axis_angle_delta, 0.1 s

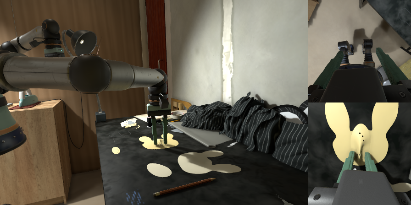R 365 -552 18, 1 0 -100, 55 -84 1, 25. L 342 -65 254, 0 0 -100, 0 -100 0, 80. Camera -241 -841 266, 88 45 -16, 44 -89 -5

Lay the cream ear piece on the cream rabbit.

right position: 0.0 0.0 0.3; gripper: 2.6
